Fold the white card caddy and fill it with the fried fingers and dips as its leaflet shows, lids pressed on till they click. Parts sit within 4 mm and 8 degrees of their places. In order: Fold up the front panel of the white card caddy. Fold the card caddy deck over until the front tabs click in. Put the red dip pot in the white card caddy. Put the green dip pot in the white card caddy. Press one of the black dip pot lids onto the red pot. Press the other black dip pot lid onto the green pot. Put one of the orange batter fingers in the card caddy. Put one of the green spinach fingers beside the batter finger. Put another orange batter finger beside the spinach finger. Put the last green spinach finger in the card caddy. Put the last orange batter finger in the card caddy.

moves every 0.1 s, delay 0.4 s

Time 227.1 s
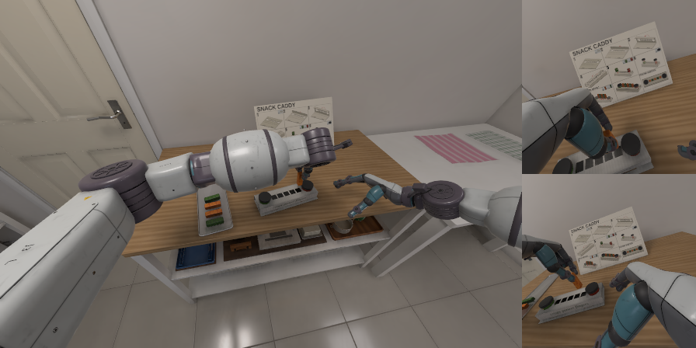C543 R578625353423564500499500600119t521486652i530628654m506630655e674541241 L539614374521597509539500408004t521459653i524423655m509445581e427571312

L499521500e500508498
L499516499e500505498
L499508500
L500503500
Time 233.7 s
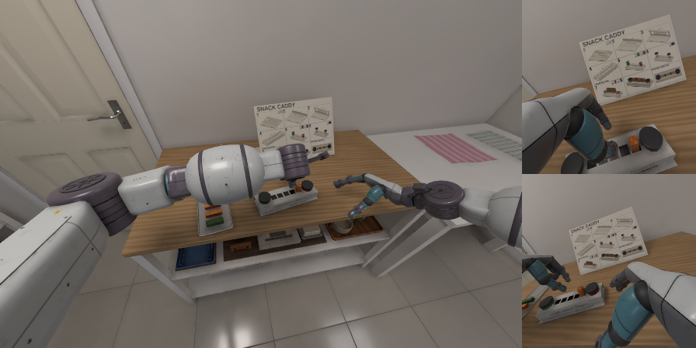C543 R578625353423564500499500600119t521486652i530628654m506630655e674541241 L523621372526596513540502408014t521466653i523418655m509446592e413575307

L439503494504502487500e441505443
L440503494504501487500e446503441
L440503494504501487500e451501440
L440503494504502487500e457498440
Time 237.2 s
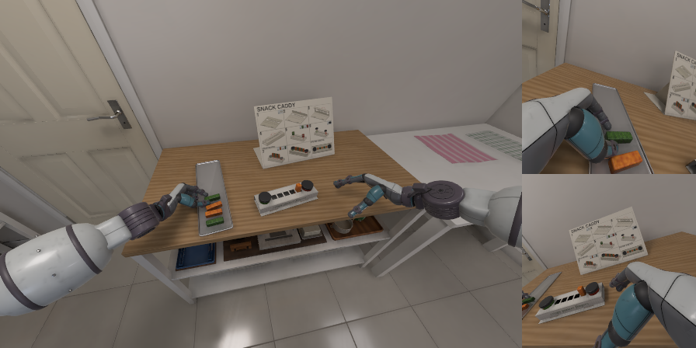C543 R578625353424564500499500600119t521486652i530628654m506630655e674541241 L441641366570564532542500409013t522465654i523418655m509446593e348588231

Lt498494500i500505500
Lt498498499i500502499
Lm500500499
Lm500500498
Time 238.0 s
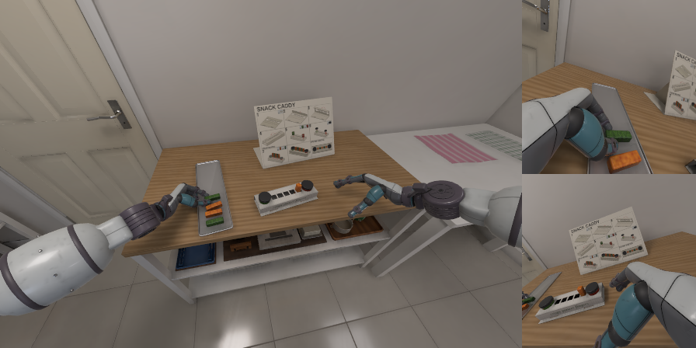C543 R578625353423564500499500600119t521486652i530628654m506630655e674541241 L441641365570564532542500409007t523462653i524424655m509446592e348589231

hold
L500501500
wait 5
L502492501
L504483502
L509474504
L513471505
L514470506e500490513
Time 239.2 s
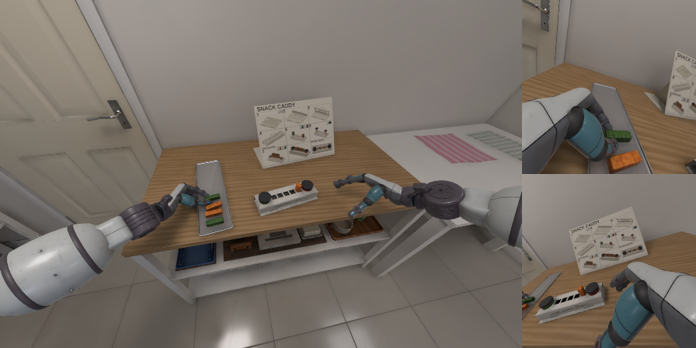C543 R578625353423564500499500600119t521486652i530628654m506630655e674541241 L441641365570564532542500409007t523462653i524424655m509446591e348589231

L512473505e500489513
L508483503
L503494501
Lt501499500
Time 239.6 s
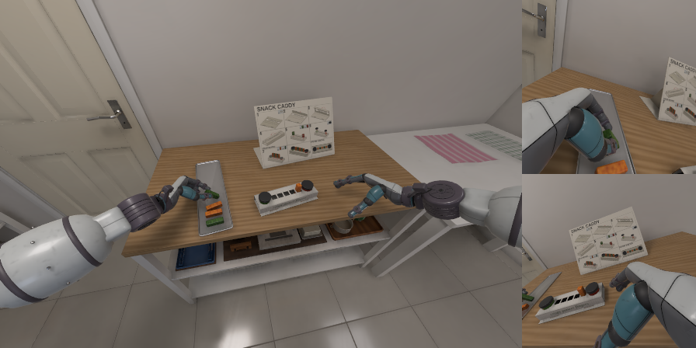C543 R578625353423564500499500600119t521486652i530628654m506630655e674541241 L445631367570564532542500409007t521461653i524424655m509446591e348586234

hold
hold
hold
hold
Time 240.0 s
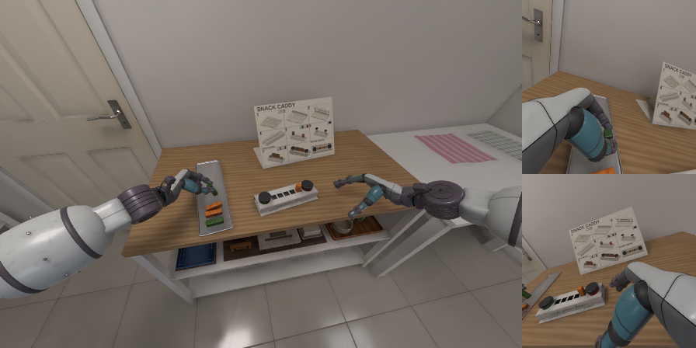C543 R578625353423564500499500600119t521486652i530628654m506630655e674541241 L448625368569564532542500409006t521461653i524424655m509446591e348584237

L500498500
L502487500t501496499i500503499m500500498
L506476501m500500497
L521472501499500502500m500500496
L537477502498500503500i500503500e511498528
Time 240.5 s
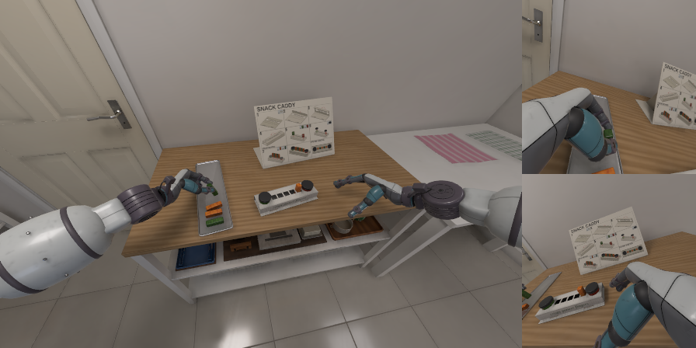C543 R578625353423564500499500600119t521486652i530628654m506630655e674541241 L448625368570564532542500409007t522462653i524424655m509446591e348583237

L550486503498501504500m500500498e519505537
L555494503499501504500e524511540
L557500502498501504500e529515542
L557499502498501504500e532514543
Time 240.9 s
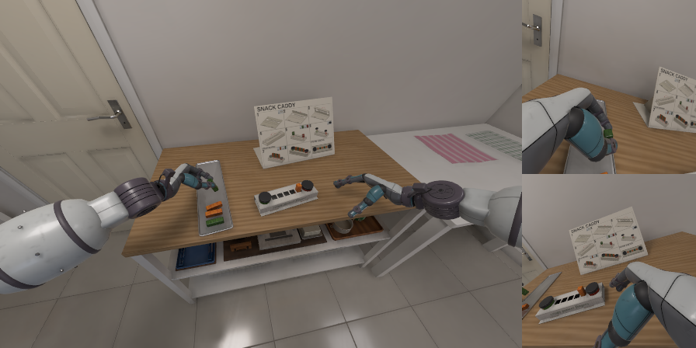C543 R578625353424564500499500600119t521486652i530628654m506630655e674541242 L451617368569565532542500409006t522461653i524424654m509446588e348582240

L556498503499501504500e535511543
L556500502499501504500e537510542
L556499502498500504500e540509541
L557499502498500504500e543507541
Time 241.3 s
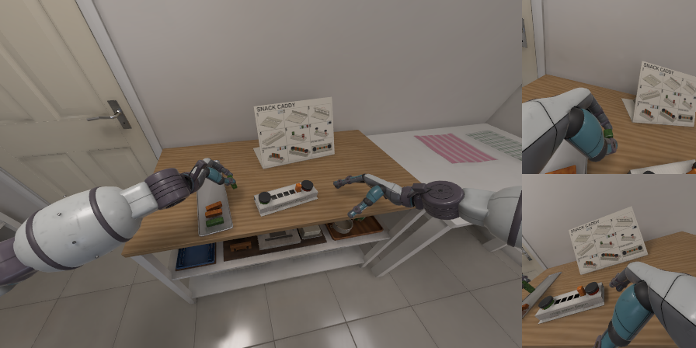C543 R578625353423564500499500600119t521486652i530628654m506630655e674541241 L472614369566569530541500409006t522461653i524424655m509446586e357585255

L557499503499501505500e545505540
L556500503499501505500e546503538
L555500502498500504500e548502536
L553499502498500504500e548500532
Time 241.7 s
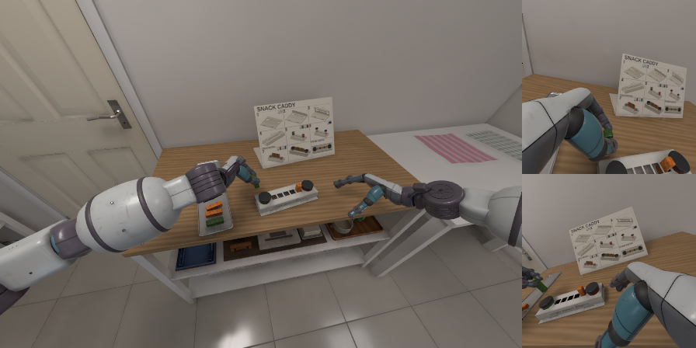C543 R578625353424564500499500600119t521486652i530628654m506630655e674541241 L495614370563573527540500408006t522461653i524424655m509446586e372590272

L545500502499501504500e542500526
L535499501e532499519
L519500500500500501500
hold
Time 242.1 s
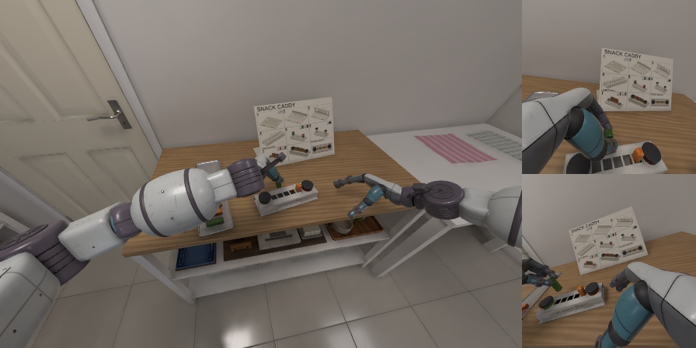C543 R578625353424564500499500600119t521486652i530628654m506630655e674541241 L518614371558577525539500408006t522461653i524424655m509446586e391591288

hold
hold
hold
hold
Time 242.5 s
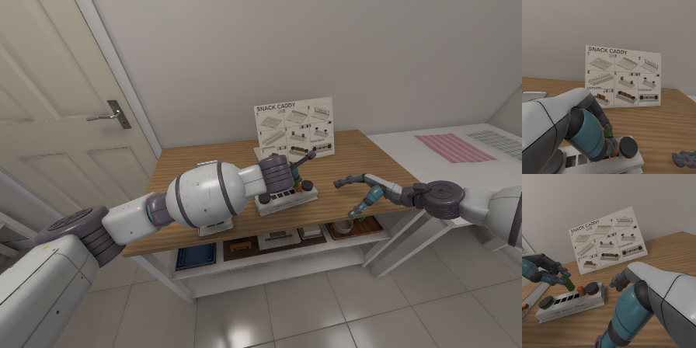C543 R578625353423564500499500600119t521486652i530628654m506630655e673541241 L532614371556580523538500408006t522461653i524424655m509446586e404591296

hold
hold
hold
hold
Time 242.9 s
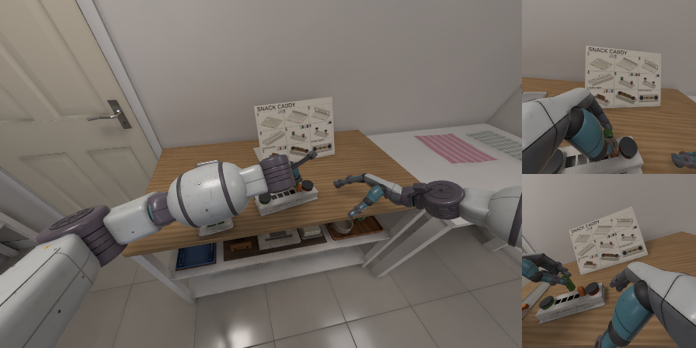C543 R578625353424564500499500600119t521486652i530628654m506630655e674541241 L533614371556580524539500408006t522461653i524424655m509446586e405591296

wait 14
L499506501501500504500
L498513502503501507500
L499520501
L500523501501500502500e501508496
L500522500e501507496
L500516500
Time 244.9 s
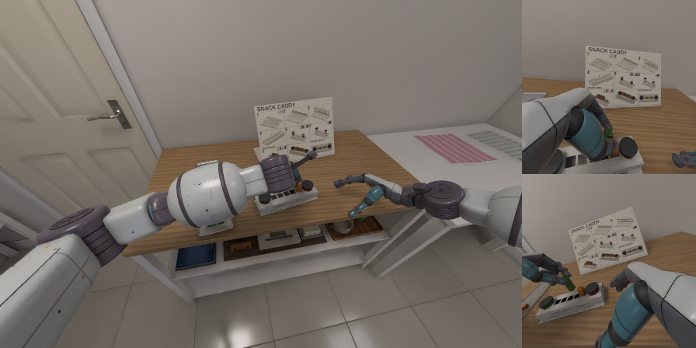C543 R578625353423564500499500600119t521486652i530628654m506630655e674541241 L532614371554581524539501408006t522461653i524424655m509446586e405591296

L500509499
hold
hold
hold
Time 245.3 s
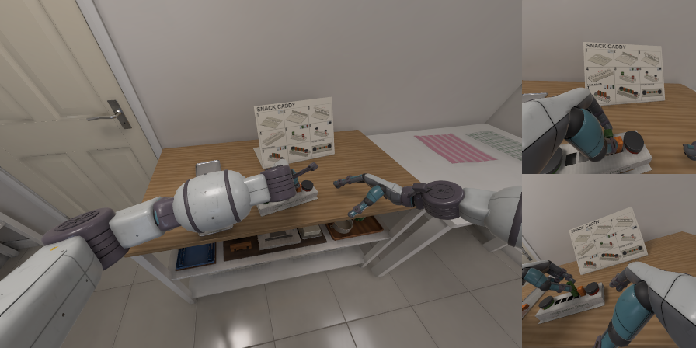C543 R578625353423564500499500600119t521486652i530628654m506630655e674541241 L532623372550583525538505408006t522461653i524424655m509446586e406593296

hold
hold
hold
hold
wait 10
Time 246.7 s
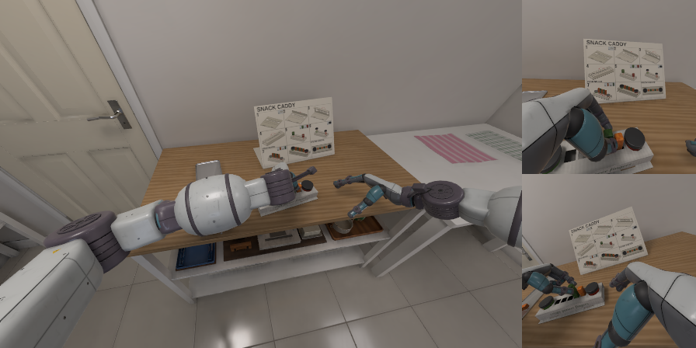C543 R578625353423564500499500600119t521486652i530628654m506630655e674541241 L532625372550583525538505408006t522461653i524424655m509446586e406595295

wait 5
L500511500
L500520500t500498500
L500518500t500499500i500501500
Lt500501500i500499500
L499500500
Lt500501500i500499500e498497501
Lt500501500i500499500
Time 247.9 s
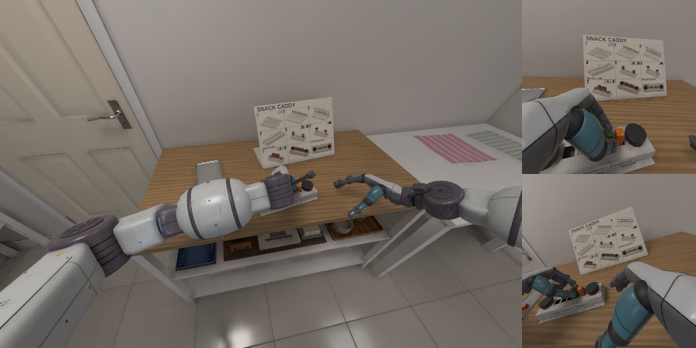C543 R578625353423564500499500600119t521486652i530628654m506630655e674541242 L532630371550583525538505408006t522461653i524424655m509446586e406597294

Lt500503500i499496500
Lt500505500i499494500m500500502
Lm500500503
Lt500502500m500501504
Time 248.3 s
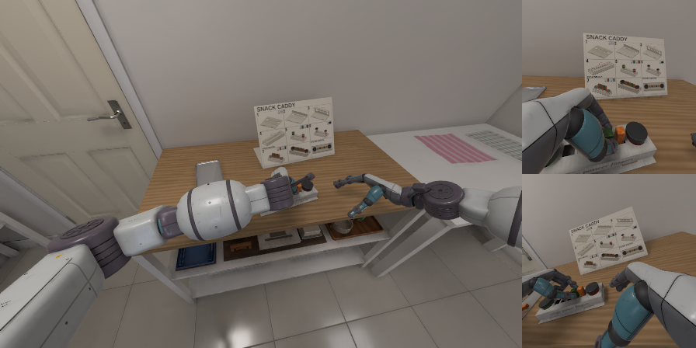C543 R578625353423564500499500600119t521486652i530628654m506630655e674541242 L532631372550583526538505408008t522462653i524423655m509446586e406598293

Lm500501504
Lm500500503
Lm500499502
Lm499499502
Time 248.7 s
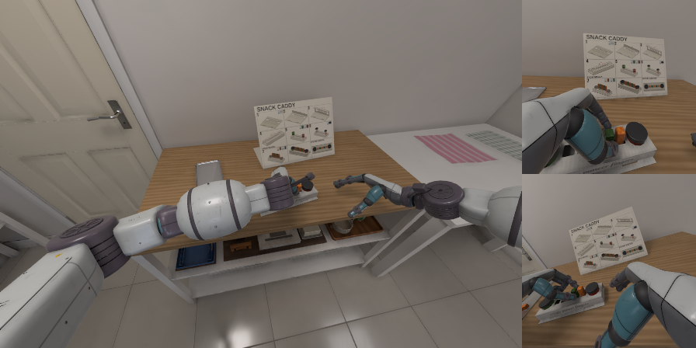C543 R578625353423564500499500600119t521486652i530628654m506630655e674541241 L532631372550583525538505408015t522467653i523417655m509446589e406597293

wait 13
L500487500
L496474500e495488504
L479473497501501498500e477487495
L460483493501501496500t499499500i500502500e458491481
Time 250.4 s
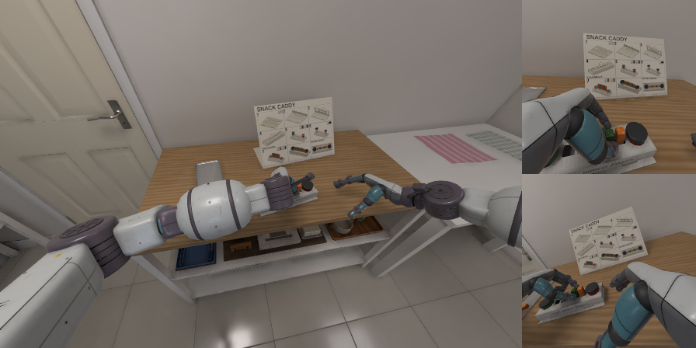C543 R578625353423564500499500600119t521486652i530628654m506630655e674541241 L532631372550583525538505408016t522467653i523417655m508446593e406597293

L445493490501501495500e446497468
L441498489500501494500e443497461
L440504489500501494500t500499500e444497456
L441503490501501493500e446495453
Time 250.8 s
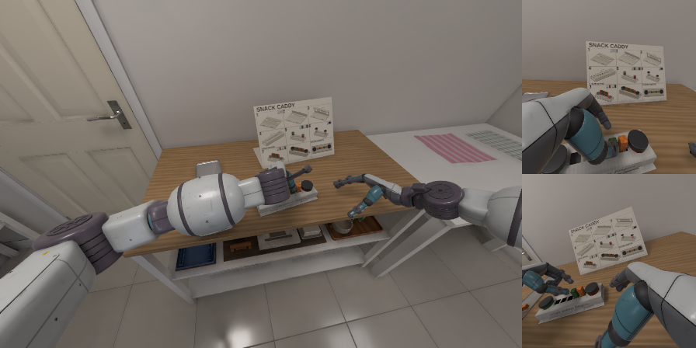C543 R577625353423564500500500600119t521486652i530628654m506630655e673541241 L526623371552582526538506407015t522467653i523417655m508446593e402594293

L441503490501502494500e449492451
L440503489500502494500e452489450
L440502489500501494500e456486449
L440503489501501493500e460485448
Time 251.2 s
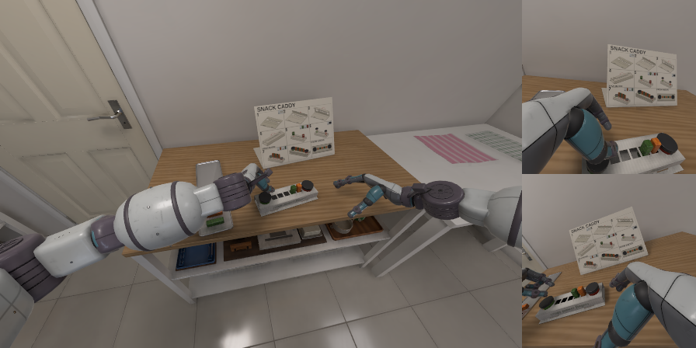C543 R578625353423564500499500600119t521486652i530628654m506630655e674541242 L503622367558577526537504407014t521466653i523418655m508446593e380592279

L441503490501501494500e463482449
L442505490501501494500e468481452
L446508491501501495500
L449513491500501496500
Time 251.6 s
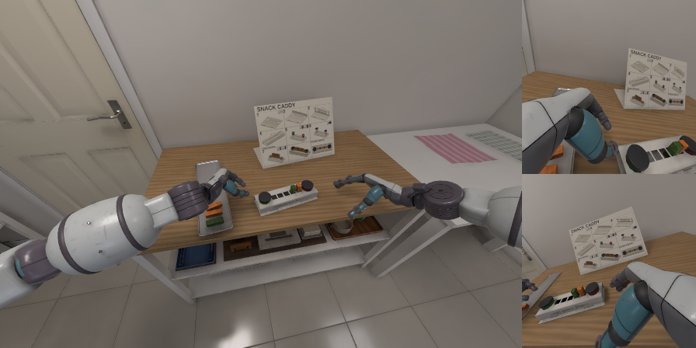C543 R578625353423564500499500600119t521486652i530628654m506630655e674541241 L479623362565572526536502407013t521465653i523418655m508446593e361588259

L454518492500501497500
L459521494
L467523494500500498500
L474521495e495494486
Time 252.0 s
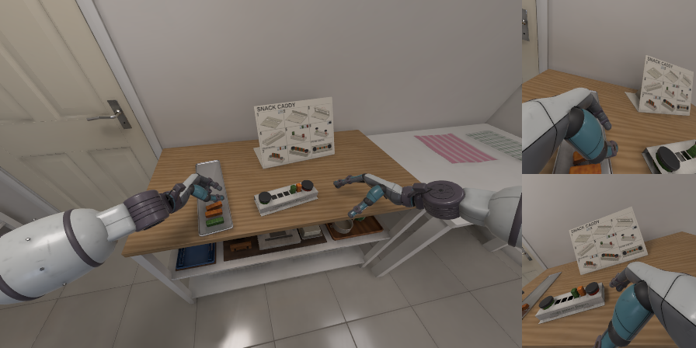C543 R578625353423564500499500600119t521486652i530628654m506630655e674541241 L457625359570566526534501406013t521465653i523418655m508446593e347581239

L484514497e497495493
Le499497499
hold
hold
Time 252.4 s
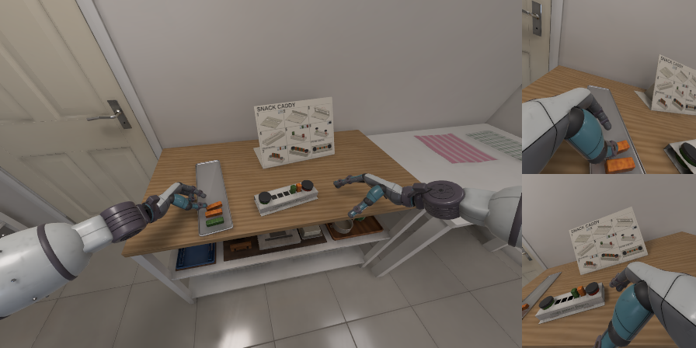C543 R578625353423564500499500600119t521486652i530628654m506630655e674541241 L441633356572564526534500406013t521465653i523418655m508446593e343577227

hold
hold
hold
hold
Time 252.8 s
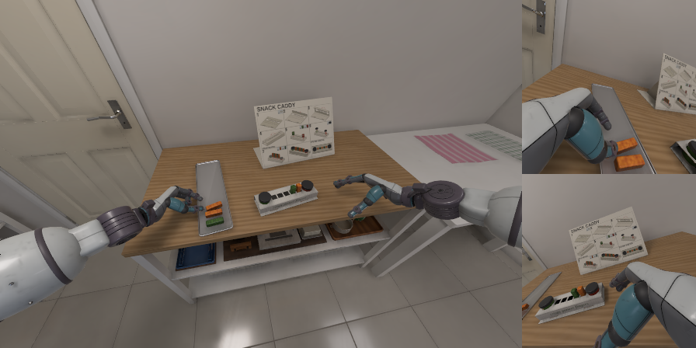C543 R578625353423564500499500600119t521486652i530628654m506630655e674541241 L438636355572564526534500406013t521465653i523418655m508446593e342576225

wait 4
L503496496500494500500
L505493492500488500500
L507497488500486500500
L507502489500488500500
L505504493500493500500
hold
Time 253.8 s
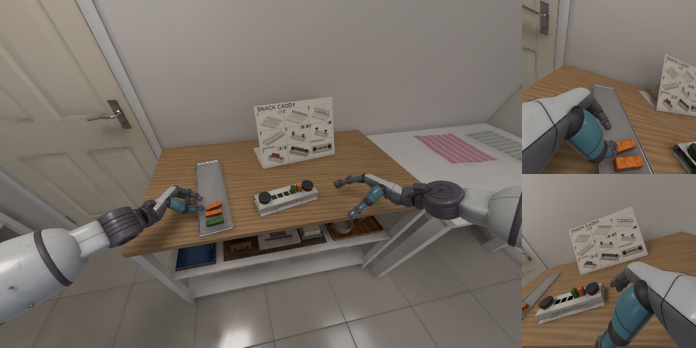C543 R578625353423564500499500600119t521486652i530628654m506630655e674541241 L439635355571564529538500408013t521465653i523418655m508446593e342578224

hold
hold
hold
hold
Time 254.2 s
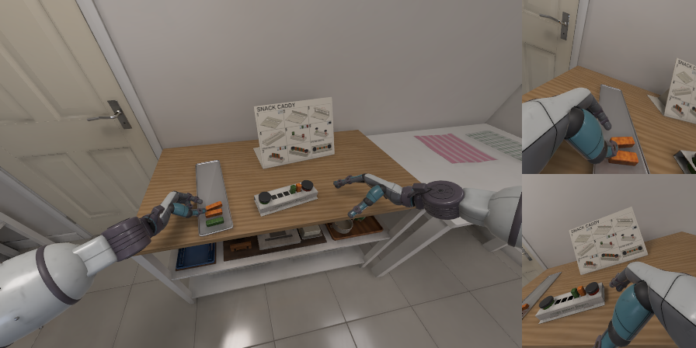C543 R578625353423564500499500600119t521486652i530628654m506630655e674541242 L440635352566564539551500414013t521465653i523418655m508446593e344587220

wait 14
L500501499
L499502495500505500500
L498502490500510500500
L496502487500513500500
L496502487500512500500
